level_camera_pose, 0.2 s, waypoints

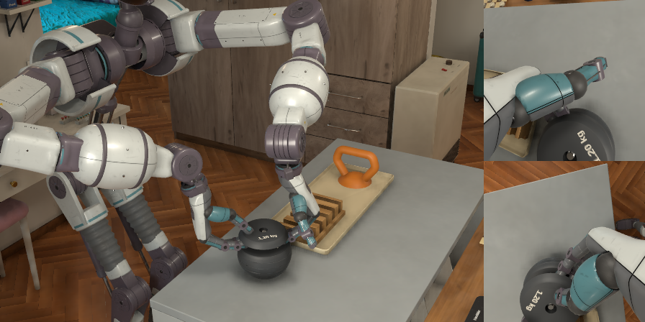R -26 890 1374, 86 49 16, -48 87 -10, 12, tips 22 41 153, 34 74 155, 8 73 155. L 74 904 1390, -50 86 -9, -85 -50 -17, 0, tips 124 -79 91, 29 -63 152, 5 -65 148. Base. Camera 1004, -1 45 89, 100 3 0
R493722594586549516452587490012t500500500i500500500m500500500 L518726597450586491415450483000t500500500i500500500m500500500 B500500500

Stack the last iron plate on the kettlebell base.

R493723594582555515446583490011t501500500i500501500m500501500 L520725598450586491415450483000i499504497m501503502
